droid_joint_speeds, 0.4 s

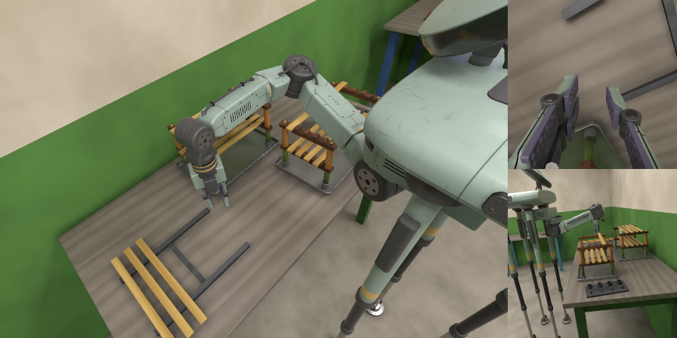R joints 12 107 -81 112 109 -92 -58, 526 321 918, -1 -1 -100, 34 94 -1, 30. Torso joints 615. Base. Camera 40 485 1552, 58 -37 -73, -61 -78 -10

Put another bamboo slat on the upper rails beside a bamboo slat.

[-0.65, -0.12, -0.26, -0.50, -0.19, 0.06, -0.36, 0.75, -0.002, 0.000, 0.000, 0.000]
